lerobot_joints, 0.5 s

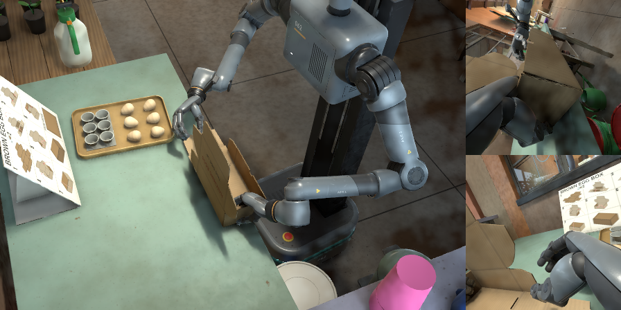R joints -8 49 -34 121 32 -7 64, 483 -87 870, 16 87 -46, 97 -6 22, 31, tips 17 23 124, 26 70 125, 6 71 124, -15 70 121. L joints -11 43 -5 117 84 -53 -91, 488 229 802, 55 -18 -81, -1 97 -23, 4, tips 16 -34 123, 24 -52 124, 6 -57 125, -14 -61 121. Torso joints 645. Base. Camera 962 914 2080, -35 -54 -76, -87 49 4
{"right_j1.pos": -8.2, "right_j2.pos": 48.9, "right_j3.pos": -34.1, "right_j4.pos": 121.5, "right_j5.pos": 31.6, "right_j6.pos": -6.9, "right_j7.pos": 64.0, "right_grip.pos": 32, "right_thumb_x.pos": 16.8, "right_thumb_y.pos": 23.1, "right_thumb_z.pos": 123.8, "right_index_x.pos": 25.7, "right_index_y.pos": 70.4, "right_index_z.pos": 124.5, "right_middle_x.pos": 5.6, "right_middle_y.pos": 70.8, "right_middle_z.pos": 124.5, "right_ring_x.pos": -14.7, "right_ring_y.pos": 70.5, "right_ring_z.pos": 121.2, "left_j1.pos": -10.9, "left_j2.pos": 42.7, "left_j3.pos": -5.3, "left_j4.pos": 116.9, "left_j5.pos": 84.2, "left_j6.pos": -53.4, "left_j7.pos": -91.2, "left_grip.pos": 4, "left_thumb_x.pos": 15.7, "left_thumb_y.pos": -34.2, "left_thumb_z.pos": 122.8, "left_index_x.pos": 24.0, "left_index_y.pos": -52.4, "left_index_z.pos": 123.7, "left_middle_x.pos": 5.6, "left_middle_y.pos": -56.5, "left_middle_z.pos": 124.6, "left_ring_x.pos": -13.9, "left_ring_y.pos": -61.3, "left_ring_z.pos": 120.9, "t1.pos": 644.6, "forward.pos": 0.0, "left.pos": 0.0, "turn_left.pos": 0.0}

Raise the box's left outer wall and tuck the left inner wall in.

{"right_j1.pos": -8.2, "right_j2.pos": 48.9, "right_j3.pos": -34.1, "right_j4.pos": 121.5, "right_j5.pos": 31.6, "right_j6.pos": -6.8, "right_j7.pos": 63.9, "right_grip.pos": 32, "right_thumb_x.pos": 16.6, "right_thumb_y.pos": 23.9, "right_thumb_z.pos": 123.4, "right_index_x.pos": 25.8, "right_index_y.pos": 70.9, "right_index_z.pos": 124.5, "right_middle_x.pos": 5.6, "right_middle_y.pos": 70.3, "right_middle_z.pos": 124.2, "right_ring_x.pos": -14.3, "right_ring_y.pos": 70.6, "right_ring_z.pos": 121.2, "left_j1.pos": -11.0, "left_j2.pos": 42.8, "left_j3.pos": -4.9, "left_j4.pos": 117.4, "left_j5.pos": 84.5, "left_j6.pos": -53.5, "left_j7.pos": -91.0, "left_grip.pos": 10, "left_thumb_x.pos": 15.3, "left_thumb_y.pos": -30.4, "left_thumb_z.pos": 123.4, "left_index_x.pos": 24.0, "left_index_y.pos": -55.1, "left_index_z.pos": 124.1, "left_middle_x.pos": 5.6, "left_middle_y.pos": -59.2, "left_middle_z.pos": 125.0, "left_ring_x.pos": -13.9, "left_ring_y.pos": -64.0, "left_ring_z.pos": 121.0, "t1.pos": 644.5, "forward.pos": 0.0, "left.pos": 0.0, "turn_left.pos": 0.0}
